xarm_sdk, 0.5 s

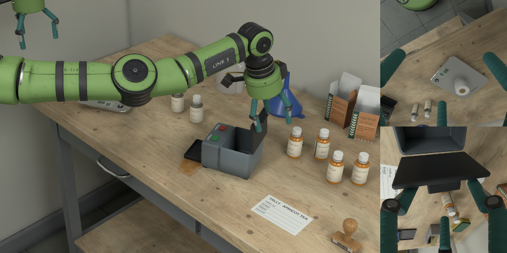R 624 -525 166, 26 -11 -96, 62 78 8, 72. L 365 98 249, 0 0 -100, 0 100 0, 102. Camera -316 -1178 882, 59 59 -55, 71 -70 1
right.set_servo_cartesian([624.3, -524.8, 166.5, 175.2, 15.9, 140.5])
right.set_gripper_position(597)
left.set_servo_cartesian([364.6, 98.2, 248.8, -180.0, 0.0, 180.0])
left.set_gripper_position(850)

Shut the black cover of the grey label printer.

right.set_servo_cartesian([610.0, -480.0, 144.6, 178.0, 7.2, 140.0])
left.set_servo_cartesian([364.5, 97.8, 249.2, -180.0, 0.0, 180.0])
